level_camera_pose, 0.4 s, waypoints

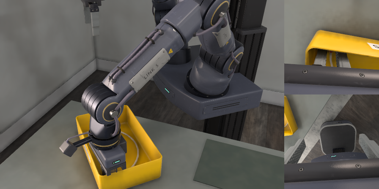R -156 314 904, 0 100 0, -34 0 94, 110. L -79 564 507, 0 100 0, -48 0 88, 17. Camera 581, 0 53 85, 100 0 0
R461578476500600500466500594110 L480641377500600500452500588017

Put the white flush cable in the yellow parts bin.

L480639377500600500452500588024
